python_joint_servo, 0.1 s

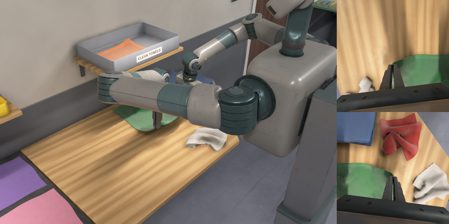R joints 86 36 -111 102 -104 66 -20, 604 -195 93, 8 0 -100, -100 -1 -8, 4. L joints 84 16 -108 93 78 -70 -9, 602 17 93, 8 0 -100, 100 0 8, 7. Torso joints 807. Base. Camera -296 901 1015, 57 -61 -56, -73 -68 0
right.servo_j([1.499, 0.635, -1.940, 1.780, -1.812, 1.151, -0.358])
right.gripper.move(0.004)
left.servo_j([1.462, 0.272, -1.882, 1.620, 1.358, -1.220, -0.152])
left.gripper.move(0.007)
torso.move(0.807)
base.move(0.000, 0.000, 0.000)

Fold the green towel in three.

right.servo_j([1.578, 0.666, -1.911, 1.882, -1.781, 1.214, -0.303])
right.gripper.move(0.000)
left.servo_j([1.542, 0.306, -1.853, 1.724, 1.388, -1.270, -0.106])
left.gripper.move(0.006)
